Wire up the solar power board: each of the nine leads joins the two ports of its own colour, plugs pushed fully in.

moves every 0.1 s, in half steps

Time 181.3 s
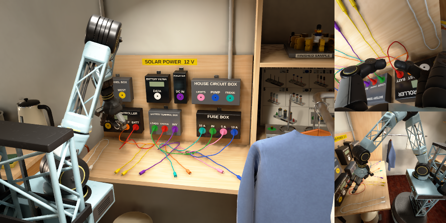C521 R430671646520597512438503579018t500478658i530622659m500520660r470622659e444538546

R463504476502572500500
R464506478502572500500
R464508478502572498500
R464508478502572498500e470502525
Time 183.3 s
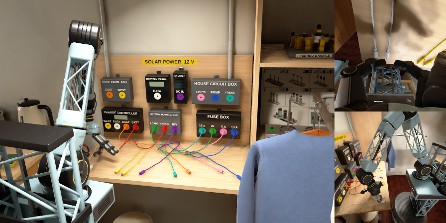C521 R398696616505595469600493495018t500478658i530622659m500520660r470622659e422542567

R501514486
R501506492
R500502498
hold
hold
R500500500
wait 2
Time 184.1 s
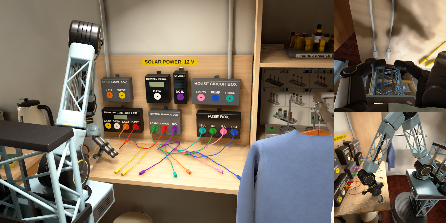C521 R398697614505595469600493495018t500478658i530622659m500520660r470622659e422543567

R500508504506500499500
R499518508512500501500
R499532512518498500500
R500540516522498500500
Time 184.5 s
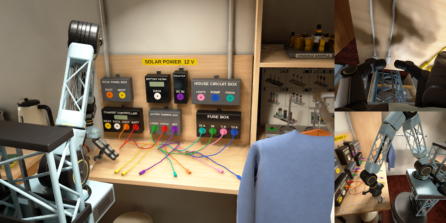C521 R398702616505597477600493495018t500478658i530622659m500520660r470622659e422542567

R499542514520498498500
R499536506514500499500
R498530502
R500522500504500500500
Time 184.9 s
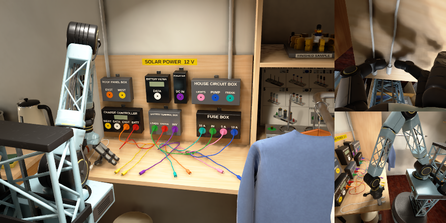C521 R397709618506599485600493495018t500478658i530622659m500520660r470622659e419544570

R502514500
hold
hold
Rt500503501i500502498m500496500r500502498
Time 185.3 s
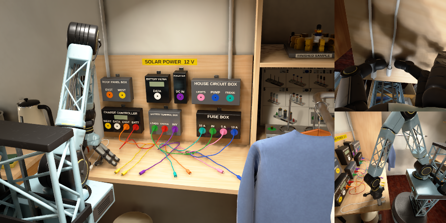C521 R397709618505599486600494495018t500479657i530622659m500520660r470622659e420544570

Rt500505501m500495500
Rm500495500
Rt500504500m500495500
Rt500504500m500495500
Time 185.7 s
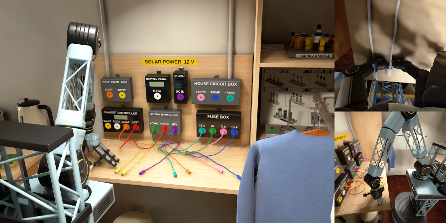C521 R397709618505599486600494495008t500482658i530621660m500514660r470621660e420544570

Rt500504500m500495500
Rt500504500m500495500
Rt500504500m500494500
Rt500504500m500494500
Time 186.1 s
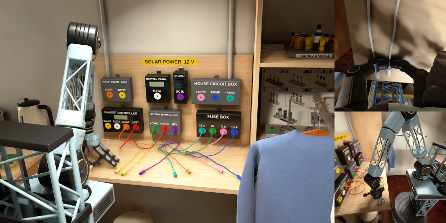C521 R397709618505599486600494495000t500486658i530621660m500509661r470621660e420544570

Rt500504500m500494499
Rt500503498m500493496
Rt500504498i500501499r500501499
R502500498
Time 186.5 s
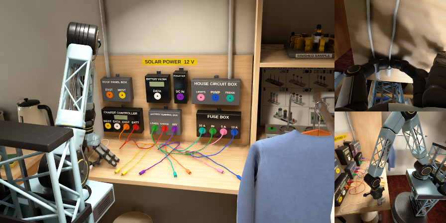C521 R397709618506599486600494495000t500486658i530621660m500508661r470621660e419544570

R500488498i500500499r500500499e507496491
R500474500i500500499r500500499e506490481
R500460502i500501499
R500456504r500503498
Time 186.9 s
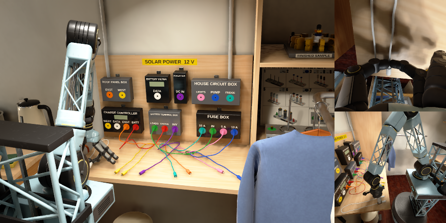C521 R397704618506599486600493495000t500486658i530616664m500508661r470616665e420542567

R500460504i500503497r500504497
R502472504r500504497
R502486502i500503498r500502498
hold
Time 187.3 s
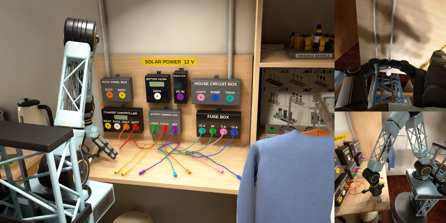C521 R398699619506599486600493495000t500486658i530615665m500508661r470619662e420539562

hold
Rr500498502
R500498500i500502498r500496503
R500490502500492502500r500497502
